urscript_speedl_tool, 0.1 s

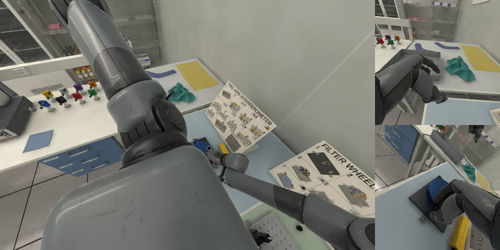R 131 700 259, -1 100 0, -61 0 79, 25, tips 17 26 124, 25 67 125, 6 67 124, -13 40 67. L -111 535 583, 46 76 45, 69 1 -72, 37, tips 17 -9 124, 27 -83 125, 6 -44 75, -13 -40 66. Base. Head 66 53. Camera 759, 0 79 61, 100 0 0

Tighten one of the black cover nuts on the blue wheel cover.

speedl(in_tool([0.000, 0.000, 0.000, 0.00, 0.00, 0.00]), a=5) # right
rq_move(190) # right
set_thumb([0.000, 0.000, 0.000]) # right
set_index([0.000, 0.000, 0.000]) # right
set_middle([0.000, 0.000, 0.000]) # right
set_ring([0.000, 0.000, 0.000]) # right
speedl(in_tool([0.000, 0.000, 0.000, 0.00, 0.00, 0.00]), a=5) # left
rq_move(155) # left
set_thumb([0.000, 0.000, 0.000]) # left
set_index([0.000, 0.000, 0.000]) # left
set_middle([0.000, 0.000, 0.000]) # left
set_ring([0.000, 0.000, 0.000]) # left
set_base([0.000, 0.000, 0.00])
set_head([0.00, 0.00])
